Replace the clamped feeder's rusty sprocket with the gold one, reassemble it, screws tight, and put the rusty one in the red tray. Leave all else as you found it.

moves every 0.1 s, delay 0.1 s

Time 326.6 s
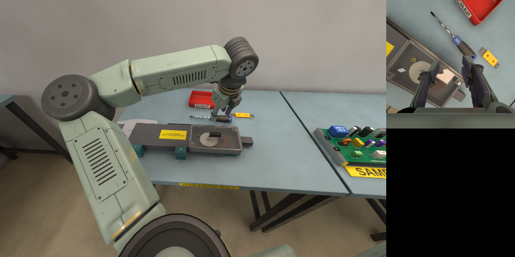C545 R529587359499593536585482549050e444543313 E483545

R490496468514534516500
R493497476511525512500
R496498485507515507500
R498500494502506503500
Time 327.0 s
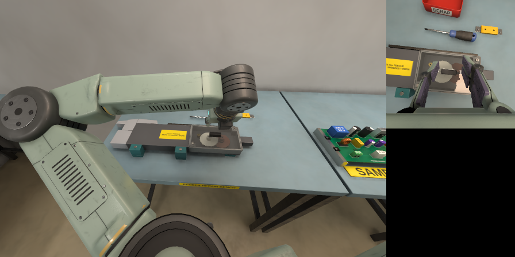C545 R525585345503583556600498499050e434544303 E483545

hold
R500500501
hold
R500500500500500500509
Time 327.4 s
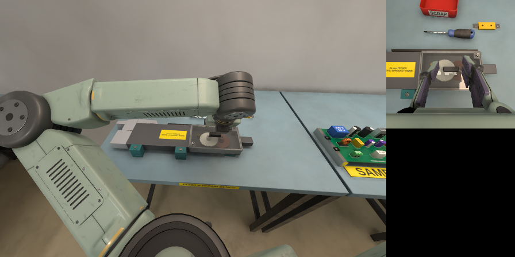C545 R524585344504582557600500493050e432544302 E483545

hold
hold
hold
hold
